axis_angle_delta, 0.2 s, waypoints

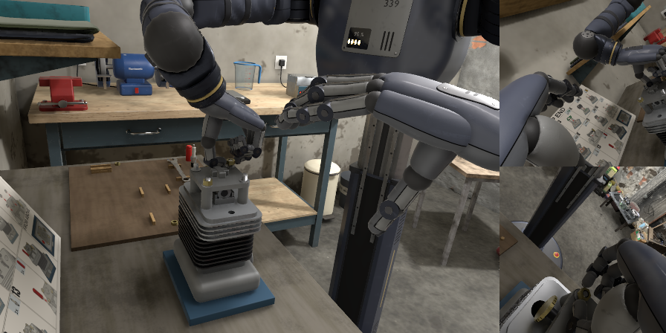R 467 -51 1056, -1 1 -100, -97 24 1, 7, tips 18 31 107, 18 63 108, 7 44 73, -10 40 65, -22 39 58. L 594 197 1166, 3 -65 -76, -4 76 -65, 96, tips 15 12 123, 21 -106 124, 4 -107 125, -13 -107 121, -28 -103 103. Base. Camera 895 335 1286, -72 -58 -36, -65 76 7

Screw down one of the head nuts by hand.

right position: 0.0 -0.1 0.0; rotation: -0.04 -0.06 1.00 7.5; gripper: 0.4; thumb: -0.1 0.2 0.0; index: 0.0 -0.3 0.0; middle: 0.0 0.0 0.1; ring: 0.0 0.0 0.1; little: 0.0 0.0 0.1
left position: 0.0 -0.1 0.0; thumb: 0.0 -0.1 0.1; index: 0.0 0.0 0.0; middle: 0.0 0.1 0.0; little: 0.0 -0.2 0.0
base: 0.0 0.0 0.0
